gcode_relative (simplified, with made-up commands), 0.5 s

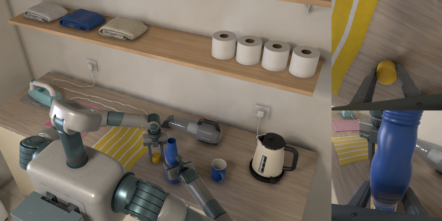R 592 -46 90, 56 67 -50, 77 -64 0, 59. L 649 80 19, -1 0 -100, 55 -83 0, 48. Camera -456 -631 1402, 68 39 -63, 47 -88 -4

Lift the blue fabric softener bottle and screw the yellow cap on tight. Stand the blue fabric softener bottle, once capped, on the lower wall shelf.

T1 G91 G1 X4.0 Y4.6 Z18.9 A0.0 B0.0 C0.0 S49.0
T2 G91 G1 X-7.0 Y12.8 Z51.3 A0.2 B0.1 C2.0 S38.5
